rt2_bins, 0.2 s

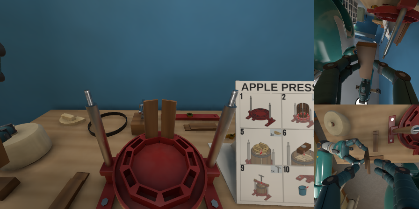R 325 241 312, -11 19 -98, -10 -98 -18, 34, tips 0 -26 146, 12 25 147, -12 26 147. L 318 273 208, -18 -96 20, 97 -21 -13, 29, tips 0 22 144, 12 -26 147, -12 -22 146. Base. Head 0 28. Camera 199 0 345, 88 0 -47, 0 -100 0

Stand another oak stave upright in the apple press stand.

0 127 131 114 128 128 128 208 128 130 128 128 126 128 128 126 128 128 128 128 128 128 128 227 128 128 128 128 128 128 128 128 128 128 128 128 128 128
